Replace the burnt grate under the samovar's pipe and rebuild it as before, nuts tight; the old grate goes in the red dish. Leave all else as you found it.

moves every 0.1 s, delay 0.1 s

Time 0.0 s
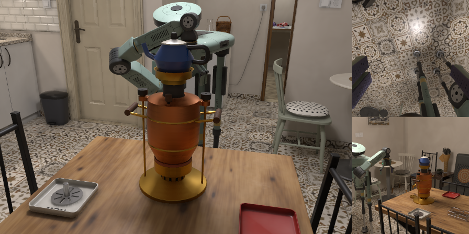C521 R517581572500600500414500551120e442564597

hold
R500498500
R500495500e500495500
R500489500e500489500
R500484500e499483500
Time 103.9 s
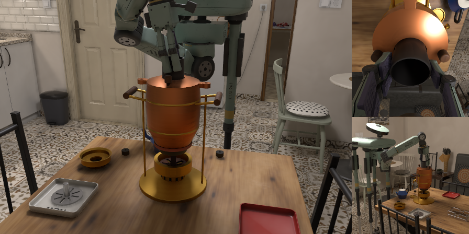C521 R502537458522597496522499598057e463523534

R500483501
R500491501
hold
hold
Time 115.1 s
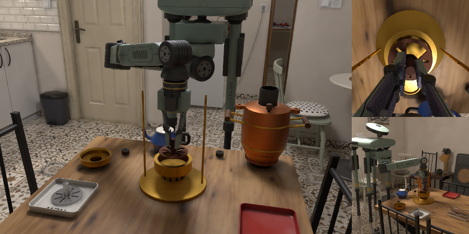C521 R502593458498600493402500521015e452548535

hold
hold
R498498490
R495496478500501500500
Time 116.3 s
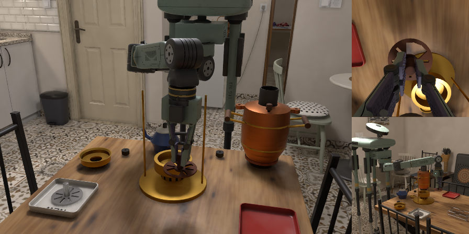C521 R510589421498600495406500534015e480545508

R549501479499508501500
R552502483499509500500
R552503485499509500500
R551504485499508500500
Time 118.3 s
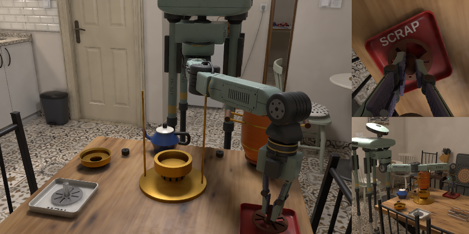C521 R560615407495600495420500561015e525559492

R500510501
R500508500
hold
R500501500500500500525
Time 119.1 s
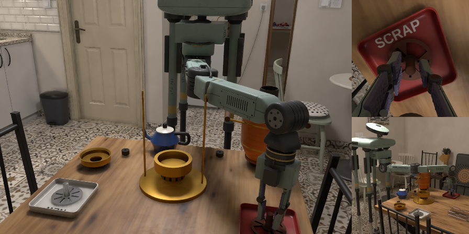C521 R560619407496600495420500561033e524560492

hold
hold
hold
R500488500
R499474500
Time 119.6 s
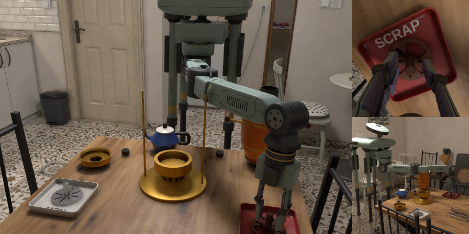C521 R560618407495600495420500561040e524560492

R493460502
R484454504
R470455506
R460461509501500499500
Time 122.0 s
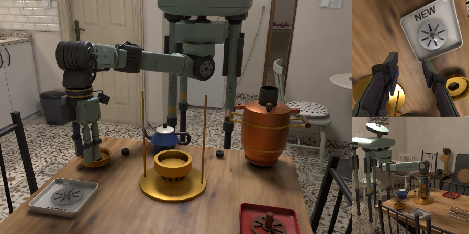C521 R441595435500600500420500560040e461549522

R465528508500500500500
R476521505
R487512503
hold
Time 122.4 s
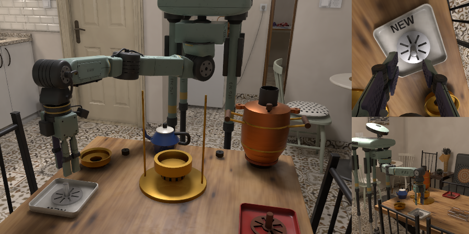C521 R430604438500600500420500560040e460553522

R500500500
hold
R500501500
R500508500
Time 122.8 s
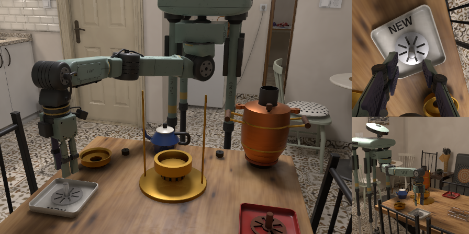C521 R429604438500600500420500560040e460554522

R499516500
R499523500
R499525500
R499520500
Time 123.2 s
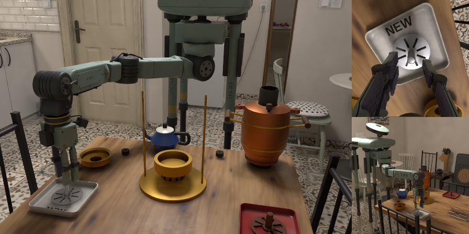C521 R429613438500600500420500560040e459558523

R499516500
R499512501
R499511501
R500506500
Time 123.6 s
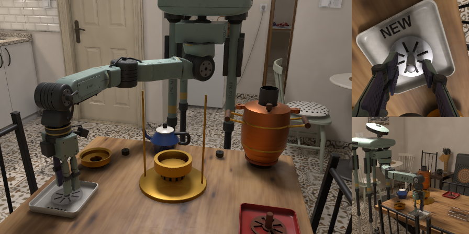C521 R429618438500600500420500560040e458560523

hold
hold
R500500500500500500468
hold
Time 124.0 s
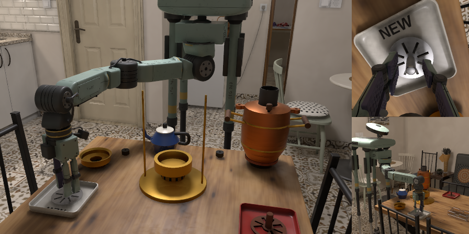C521 R429619438500600500420500560040e458561524

hold
hold
hold
hold
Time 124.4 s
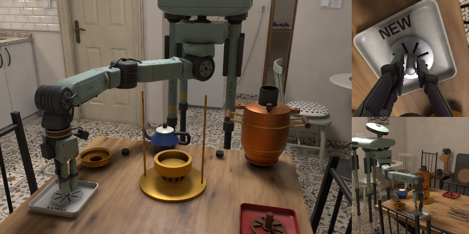C521 R429619438500600500420500560016e458561524

hold
hold
hold
hold
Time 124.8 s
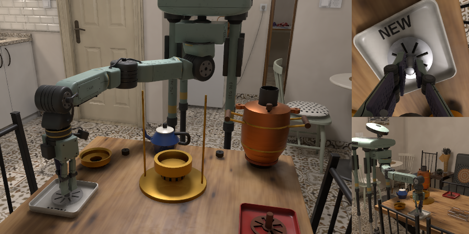C521 R429619438500600500420500560014e458561524

R500498500
R500489500
R500478500
R500472500
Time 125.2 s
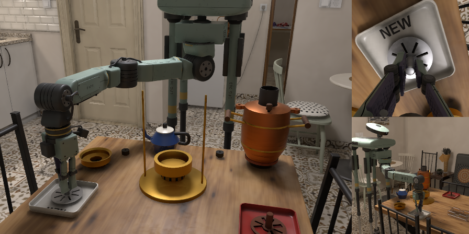C521 R429615438500600500420500560014e458559523

R500473500
R500483500
hold
hold
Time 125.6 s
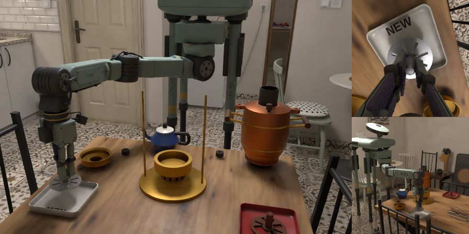C521 R429608438500600500420500560014e459556523

hold
R509491498500499500500
R519482496500497500500
R532474493500494500500
R541473491500492500500
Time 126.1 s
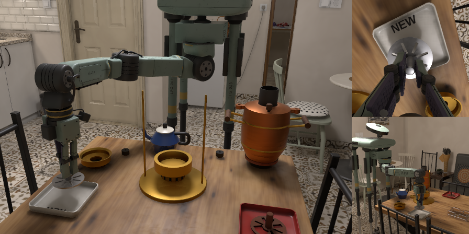C521 R434603437500600500418500558014e460552523

R549477489500491500500
R553483488500491499500
R554488488501491499500
R554490488501491500500
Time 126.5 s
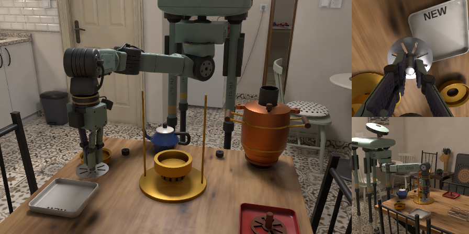C521 R455594432500600500412500547014e463548521

R556490489500491500500
R555490493500491499500
R554491502500491499500e505498496
R552494513500491500500e497500503
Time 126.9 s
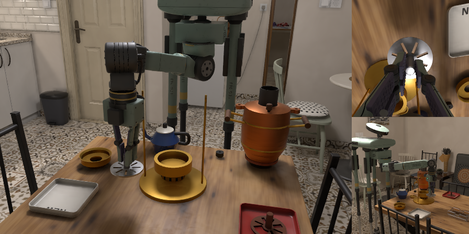C521 R478591429500600500406500535014e467546517

R548497527500492500500
R539500538500493499500
R528502546500495499500
R521504549501497499500
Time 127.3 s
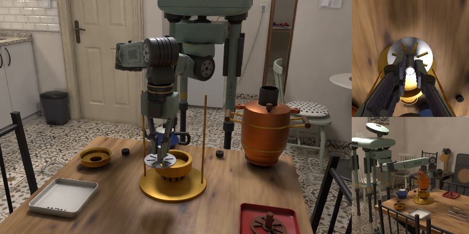C521 R497590441499600499403500524014e460546524

R513505543501498499500
R507504532
R503502518
hold
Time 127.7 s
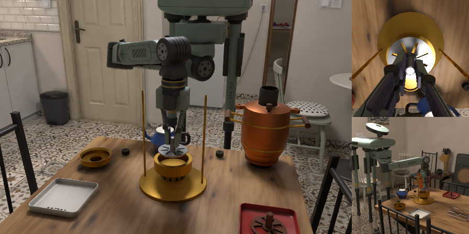C521 R502592456500600499402500521014e454547532

R499500501
hold
R499501500
R500507500
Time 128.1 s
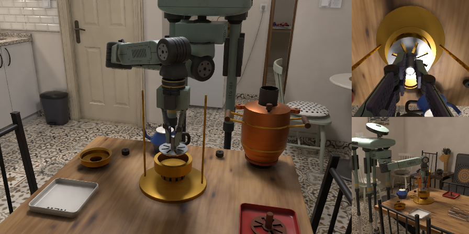C521 R502592458500600500402500521014e453547533

R500514500
R499519500
R499519500
R500516500
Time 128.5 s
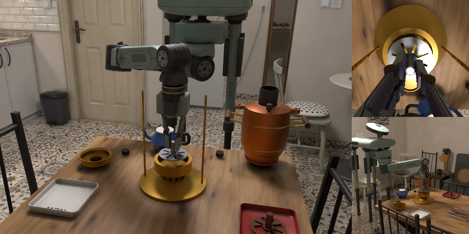C521 R502598458500600500402500521014e452551533

R500514500
R500512500
R500509500
R500505500
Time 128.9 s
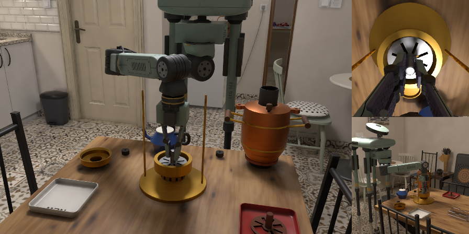C521 R502604458500600500402500521014e452553533

R500502500500500500526
hold
hold
hold
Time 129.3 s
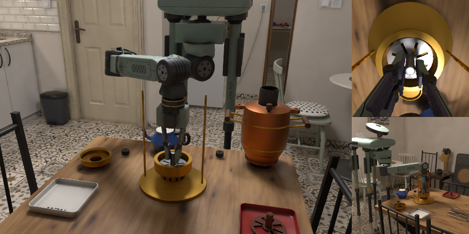C521 R502605458500600500402500521024e452554533

hold
hold
hold
hold
R500488500
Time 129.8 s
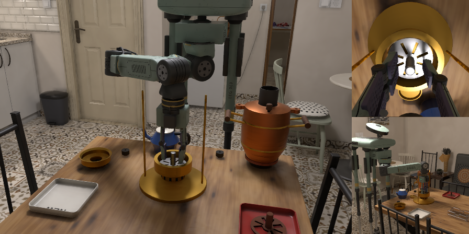C521 R502605458500600500402500521040e452554533

R500476500
R501462502
R502453505500502500538
R505450511500504499500
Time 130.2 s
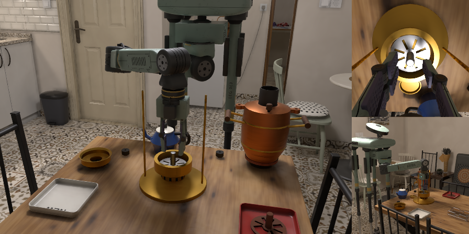C521 R502594459500600500402500522040e453547533

R508452518500507499500
R511454524500509499500
R514455527500511498500
R516458528501513498500
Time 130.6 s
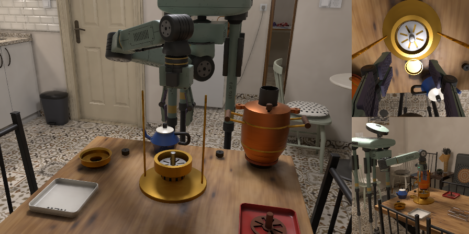C521 R506573467501600499405502532069e453536538

R520460528501514498500
R527464527501518497500
R534470524501521496500
R543478520502524496500
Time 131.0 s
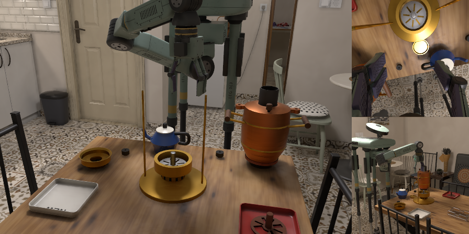C521 R515557478505600498416505554078e456526543

R549485515502526496500e515485490
R553492511502528495500e515496479
R552498508502528495500e516501475
R552501507502527495500e518505471
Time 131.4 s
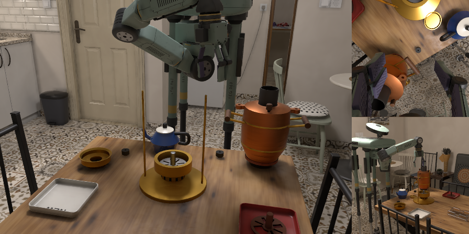C521 R533551484509600498438507578078e461522538

R554500507503527494500e521508468
R553500506503528494500e523507469
R553501506503528494500e526503472
R553501507504527494500e528505471
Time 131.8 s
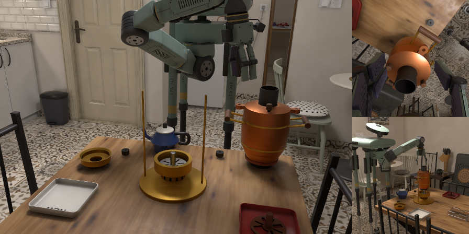C521 R558552488516599496480507598078e473523523

R549501506504526495500e530510469
R535505504504523495500e520508480
R520509502503518496500e507503493
R508506501502511497500
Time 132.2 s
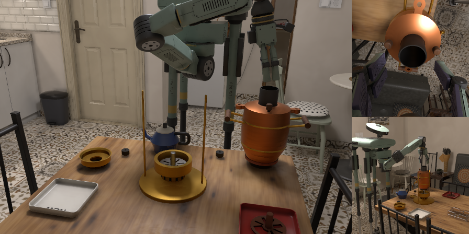C521 R575553490520598496512502599078e482526515

hold
hold
hold
R499511500
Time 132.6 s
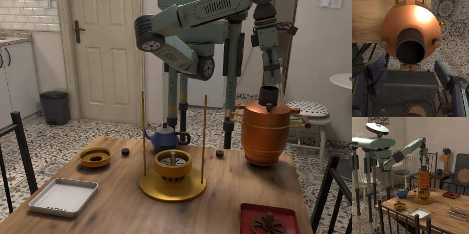C521 R577554490522597495521500598078e482526515

R499521500
R499525500
R500522500
R500518500
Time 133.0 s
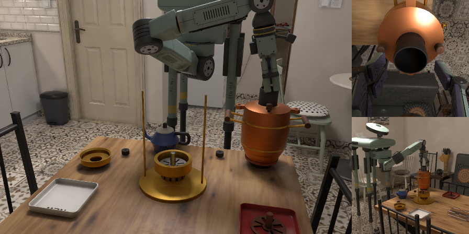C521 R577562490522597495521500598078e480530514

R499514500
hold
R500502501
hold
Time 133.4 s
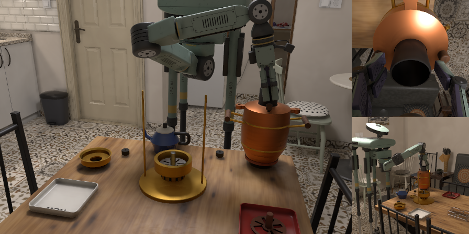C521 R577567490522597495521500598078e479531514

R500500500500500500468
hold
hold
hold
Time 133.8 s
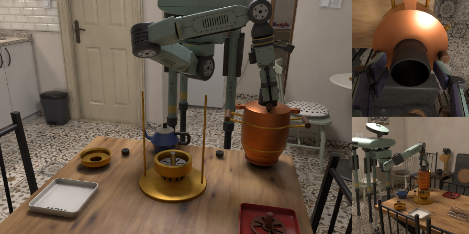C521 R577567491522597495521500598071e479531514

hold
hold
hold
hold
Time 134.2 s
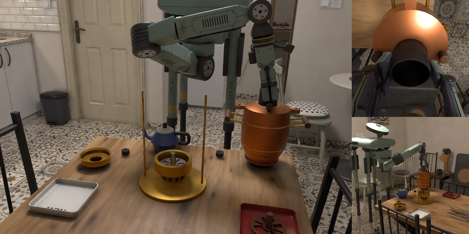C521 R577567491522597495521500598058e479531514

hold
hold
R500495500
R500486500
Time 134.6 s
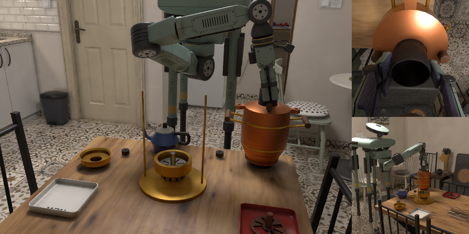C521 R577567491522597495521500598057e479531514

R500476500
R501469501
R500469501
R499479501
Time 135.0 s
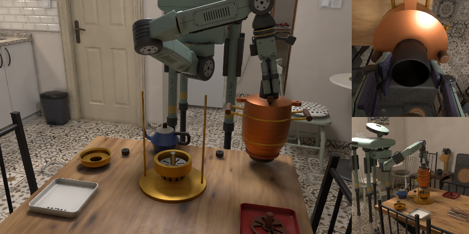C521 R577558490522598496521500598057e481527515

hold
hold
R499495500500500500500
hold
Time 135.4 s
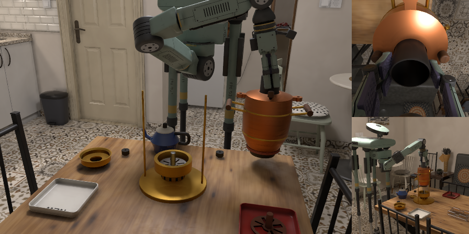C521 R577557490522597495521500598057e481527515

R498493501
R495489502
R491484502
R486480502
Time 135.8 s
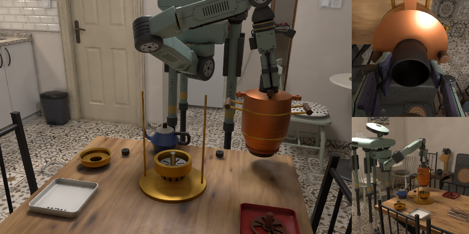C521 R576556490522597495521500598057e480527515

R482477503
R477474505
R471472506
R465471507
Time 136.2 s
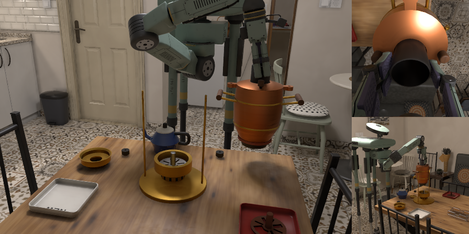C521 R566546492522597495521500598057e475525521

R460472507501501500500
R458475508
R456479509
R454482509
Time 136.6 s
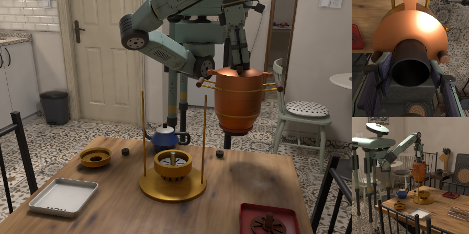C521 R548538495522597496522499598057e465527529

R453485508e476505528
R451487507e476501534
R453488503e480497535
R456488497e484494533
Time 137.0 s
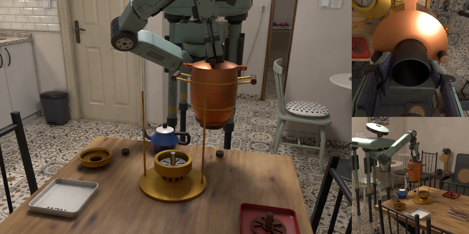C521 R531534497522597496522499598057e458528538

R460489490e490497521
R464490484e495499511
R470492478e500493509
R474492471e505490503
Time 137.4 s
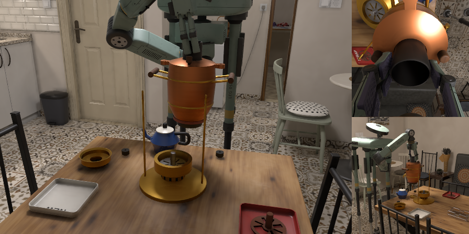C521 R515532492522597496521499598057e453528547

R478492465e509493491
R483493461e513496480
R488495460e514498479
R491495461e516498477
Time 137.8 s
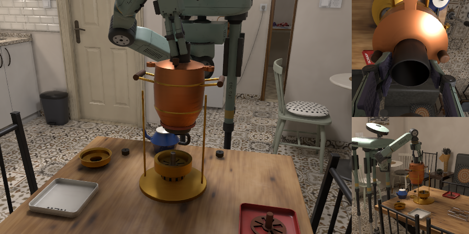C521 R506531474522597496522499598057e457525541

R493496466e516498479
R494497472e514497484
R496500478e511499488
R498503483e508503490
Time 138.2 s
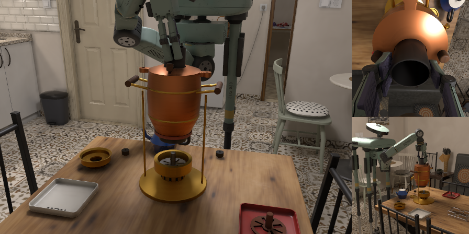C521 R503532463522597496522499598057e462525535

R499505488e504504494
R499506493e501504498
R500505498e499506500
R500505501e498506501
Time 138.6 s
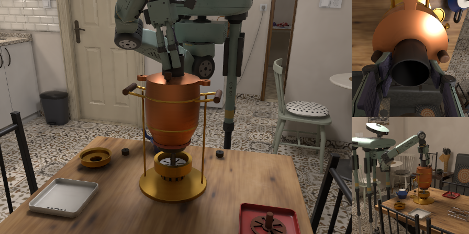C521 R502537458522597495522500598057e463527532

R501503501e498503503
R500502501e498502503
R500500502e499503501
Re499501501
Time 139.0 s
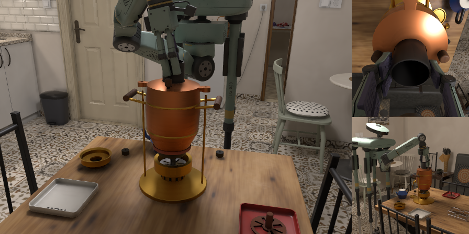C521 R502541458522597495522500598057e461529532

R500495501
hold
hold
hold
R500493502
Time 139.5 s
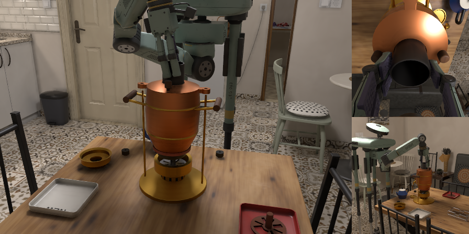C521 R502541457522597496522499598057e461530532

R500493503
R500493503
hold
hold
R500496501500500499500
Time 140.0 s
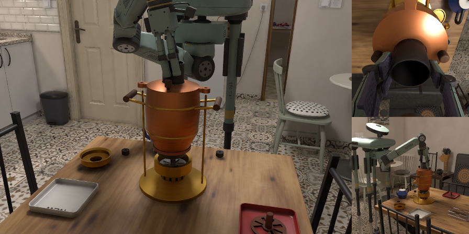C521 R502541458522597496522499598057e461530532

R500500502
R500503502499500499500
R500504501
R500503501
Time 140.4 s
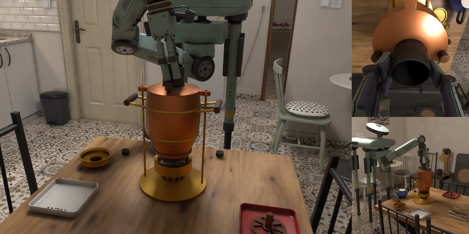C521 R502544458523597494522501598057e459532533

R500504501
R499504501501500500500
R499504502
R499504502
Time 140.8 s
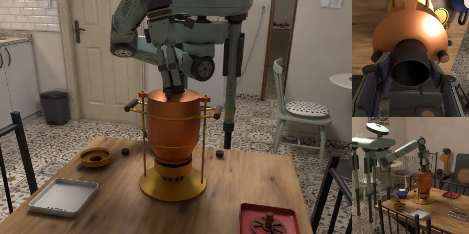C521 R502549458523597495522500598057e458535533

R500503501
R500500501
hold
hold
hold
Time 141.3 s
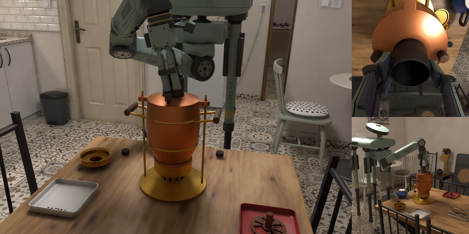C521 R502550458523597495522500598057e457536533

R500502501500500500521
hold
hold
hold
hold
